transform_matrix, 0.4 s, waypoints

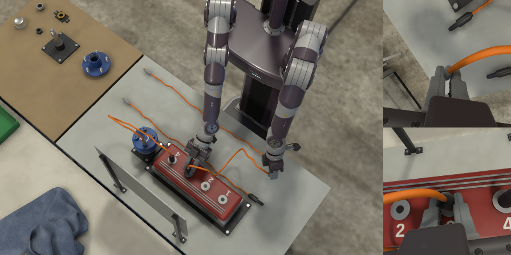R 570 66 149, 69 7 -72, 8 -100 -2, 22. L 394 350 207, 21 27 -94, -66 -67 -34, 11. Base. Camera 989 453 1852, -31 -27 -91, -64 77 -1
right matrix: 0.719 0.084 0.690 0.570 0.045 -0.996 0.075 0.066 0.694 -0.022 -0.720 0.149; gripper: 0.022
left matrix: 0.724 -0.656 0.213 0.394 -0.689 -0.672 0.271 0.350 -0.035 -0.343 -0.939 0.207; gripper: 0.011
base: 0.000 0.000 0.000

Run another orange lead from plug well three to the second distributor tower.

right matrix: 0.725 0.087 0.683 0.570 0.047 -0.996 0.076 0.066 0.687 -0.023 -0.726 0.127; gripper: 0.000
left matrix: 0.724 -0.657 0.211 0.394 -0.689 -0.673 0.270 0.350 -0.035 -0.341 -0.939 0.207; gripper: 0.000
